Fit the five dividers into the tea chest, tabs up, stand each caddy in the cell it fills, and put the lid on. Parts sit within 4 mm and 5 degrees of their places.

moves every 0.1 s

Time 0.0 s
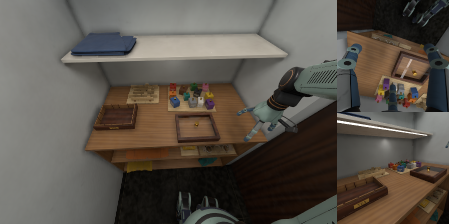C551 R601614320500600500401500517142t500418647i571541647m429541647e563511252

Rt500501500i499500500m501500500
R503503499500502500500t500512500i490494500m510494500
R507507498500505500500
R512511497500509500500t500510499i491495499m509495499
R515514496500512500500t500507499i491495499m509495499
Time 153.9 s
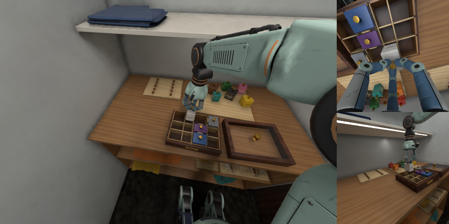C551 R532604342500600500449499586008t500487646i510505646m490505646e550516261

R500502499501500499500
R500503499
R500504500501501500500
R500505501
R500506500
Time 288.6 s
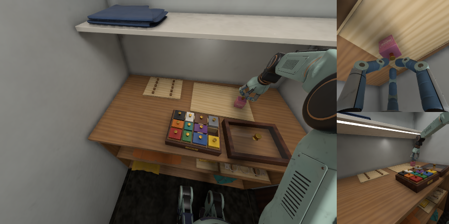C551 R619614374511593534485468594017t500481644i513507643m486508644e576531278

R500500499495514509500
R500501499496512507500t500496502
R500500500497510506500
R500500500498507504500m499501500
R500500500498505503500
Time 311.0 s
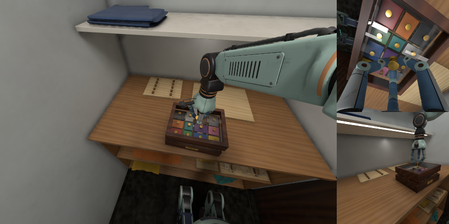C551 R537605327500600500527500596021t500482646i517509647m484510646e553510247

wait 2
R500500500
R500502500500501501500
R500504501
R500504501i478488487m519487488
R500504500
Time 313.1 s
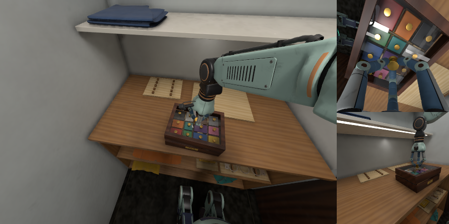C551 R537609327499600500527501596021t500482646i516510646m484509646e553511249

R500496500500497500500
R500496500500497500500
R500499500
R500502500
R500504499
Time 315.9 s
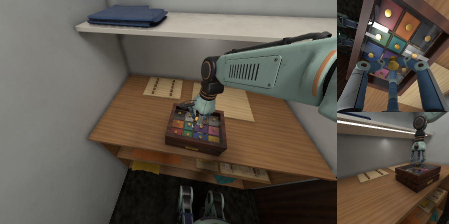C551 R537608327498600500527501596021t500482646i517509646m484509646e554510248

R500503500
R500503500
R500503500
R500503500
R500503500
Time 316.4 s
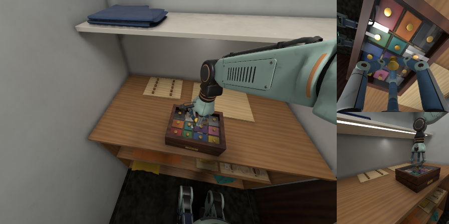C551 R537610327498600500527501596021t500482646i517509646m484510646e553511249

R500503500
R500502500i479486487m519488488
hold
hold
R500499500
hold
hold
hold
R500499500
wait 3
R500500500t500512495i485490492m514491493
Rt500504499i495497498m504497498
Rt500499500i501501500m499501500
Rt500497500i503502500m497502500
Rt500495500i504502500m496502500
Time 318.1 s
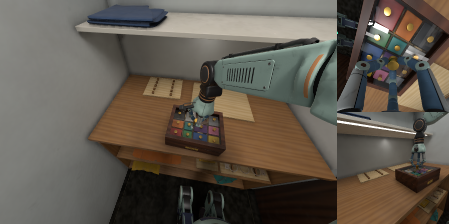C551 R537611327498600500527501596026t500480647i519510647m482511646e553511249

Rt500481499i516509499m484509500
Rt500481499i516509499m484509500
Rt500487500i512507500
Rm494503500
hold
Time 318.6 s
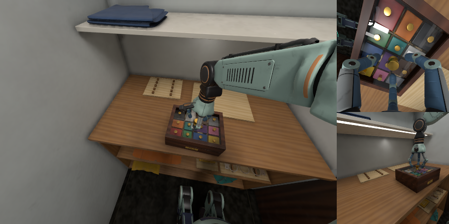C551 R537611327498600500527501596063t500460647i535519647m466520646e553511249

hold
R500501500
R500500500
R501491499500499500500
R503482498500497501500
R508485497500492502500
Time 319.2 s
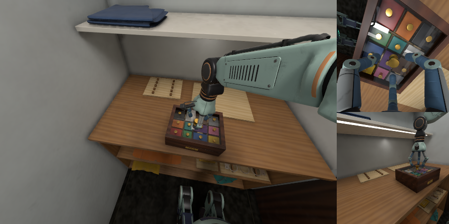C551 R538607326497600500525501597063t500460647i535519647m466520646e554510247

R513492496501487502500
R515497494501483503500
R517499493502482503500
R518501493502481503500
R517500494502481503500
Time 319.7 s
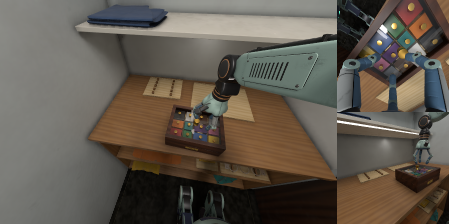C551 R546605323491600501495499600063t500460647i535519647m466520646e555509242

R517500494503481503500
R517500493503481503500
R517500493503481502500
R518500493503480502500
R518500494504480502500
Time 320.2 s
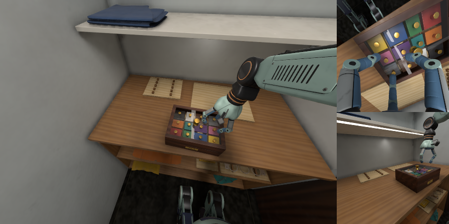C551 R555605319485599502460492592063t500460647i535519647m466520646e556508239

R518500494504481503500
R517500493504481503500
R517501493505481502500
R518500493505481502500
R518500494505481502500
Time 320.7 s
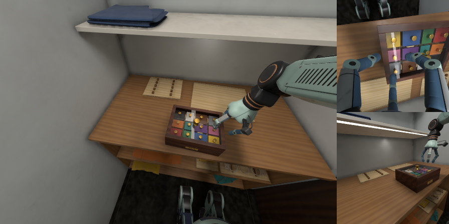C551 R564605316479598505432482571063t500460647i535519647m466520646e555507237

R517500494505481502500
R517501493505481502500
R518501493505481502500
R518501493506481502500
R517505494506481502500
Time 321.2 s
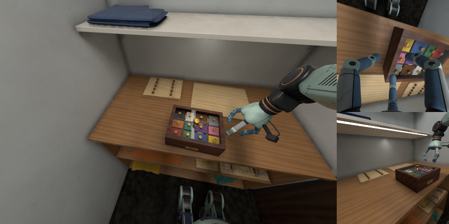C551 R574605312473596506413473541063t500460647i535519647m466520646e556507237

R516513494506483501500
R511529496504489501500
R505542498502494500500
R502543500
R500536500
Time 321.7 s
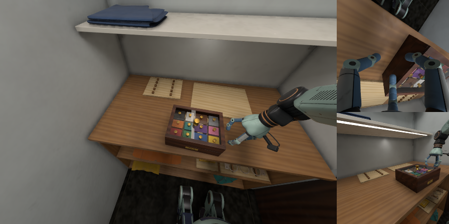C551 R578621310470595507407469522063t500460647i535519647m466520646e560510246

R500525500
R500516500
R500508500
hold
hold
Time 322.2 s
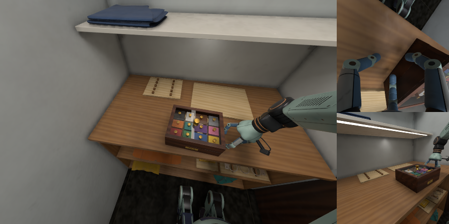C551 R578629310470595507407470522063t500460647i535519647m466520646e563512250

hold
hold
R496500501
R492500501
R490499502
R491499502
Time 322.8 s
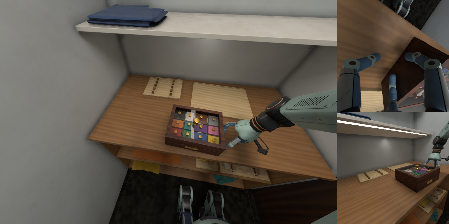C551 R576629311471595507407470522063t500460647i535519647m466520646e562511250

R492500503
R492501504500500501500i500501500
R488501506i499503500m500504501
R484501508i499504500m498506501
R478502510m496508502
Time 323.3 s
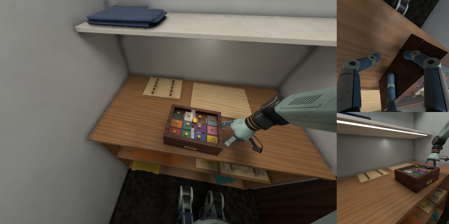C551 R571629313469595507408469522060t500460647i537513646m467512646e561511250

R474502511i499507500m496509501
R470502513i499508501m495510502
R467502515500499499500i499510501m495511502
R464502517m495512501
R462501518499499499500i498511501m495513501
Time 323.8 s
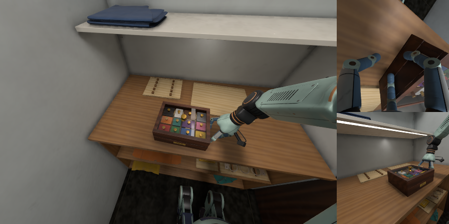C551 R557629320470595507407469521061t500460647i536514646m466514647e559512252

R461501519499499500500i498512500m495513500
R461501518500499500500i498512500m496514500
R461500518i498512500m497514500
R461500518500499500500i498511500
R462499518
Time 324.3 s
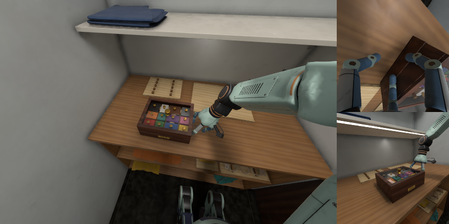C551 R539630329470595506407469519065t500460647i534521647m464521647e556514258

R462499518m498510500
R461499518
R461499519501499500500m498510500
R462499519i499508500m499509500
R462500518500499501500i499507500
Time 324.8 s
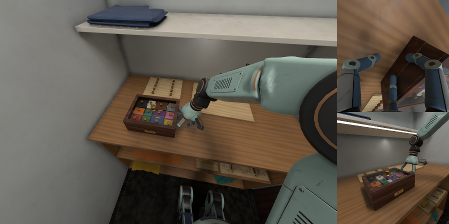C551 R520629338471595505406470518065t500460647i534522647m465521647e551518265

R462500518
R462500518
R461500519501499500500i499507500m498508500
R461499519i498507500
R463500518i498506500
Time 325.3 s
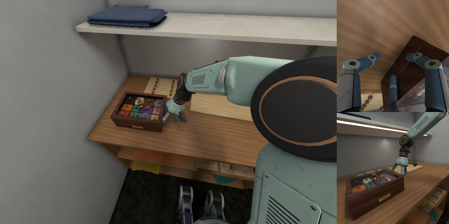C551 R502629347470595505406470516065t500460647i535521647m465521647e544524273

R464500517501500501500
R468500515m498507500
R471500513500500500500
R475499511
R479500510501500500500m498507500
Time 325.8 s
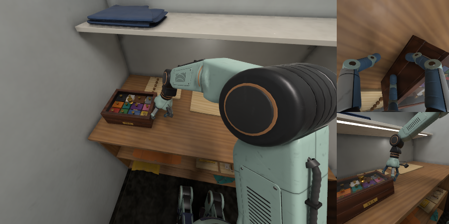C551 R489629353470595504406470515064t500460647i535520647m466521646e537530279

R483500508
R487500506
R490500505m498506501
R492500504
hold
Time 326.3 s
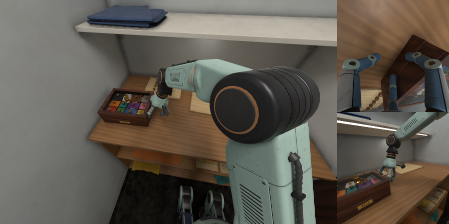C551 R484629356470595504406469514063t500460647i536519647m466520647e535532281

R496500503i497508499
R502500501i496508499m497507500
R507500500
R509500499
R510500498i500502500m499499500
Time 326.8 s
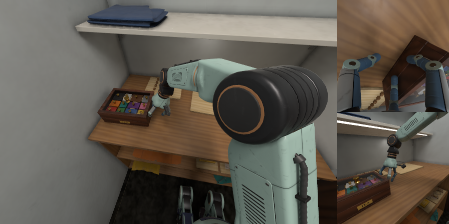C551 R486629355470595505406469514067t500460647i532526646m464526647e536531280

Ri502495501m501495500
Ri503494501m502494500
R500500500
Rm501498500
Ri500499500
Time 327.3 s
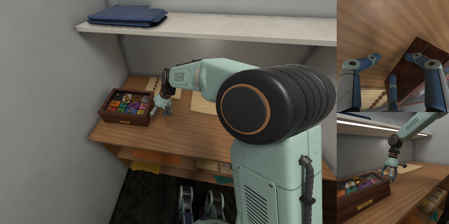C551 R488629355470595505406469515064t500460647i535521647m465520647e537530280

hold
hold
R499498490t500497500i503501500m498501500
R497494479
R496486471499500498500i502501500m498501500
R495478468499500496500
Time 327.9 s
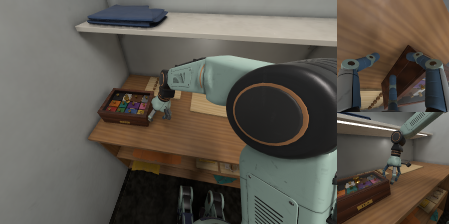C551 R487625346472596505405471515069t500458647i537521647m464521647e538526274

R495466470499500492500
R496455473498500489500
R496452477497500487500
R496454479497500487500
R496461482498500489500
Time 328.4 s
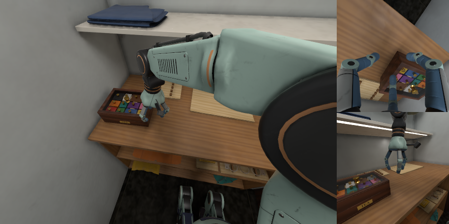C551 R485602332491600502402491516069t500458647i537521647m463521647e538518262

R497467485499500491500
R498476489499500494500
R498485493498500496500
R499492497
hold
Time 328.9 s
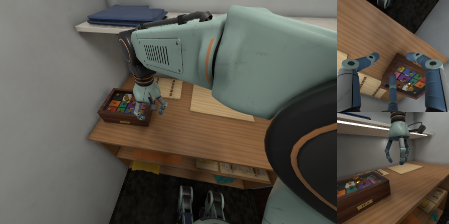C551 R484592328500600500401500516069t500458647i537521647m463521647e537517260

hold
hold
hold
hold
hold
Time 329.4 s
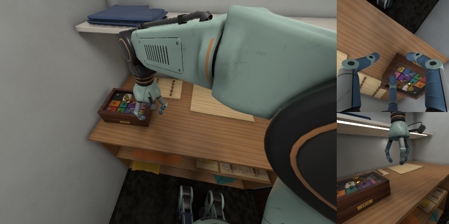C551 R484592328500600500401500516069t500458647i537521647m463521647e537517260

hold
hold
hold
hold
hold
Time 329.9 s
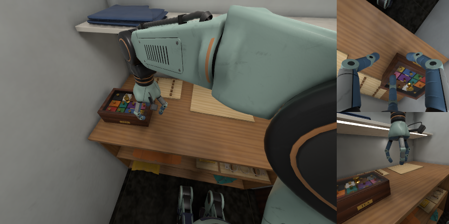C551 R484592328500600499401500516069t500458647i537521647m463521647e537517260

done
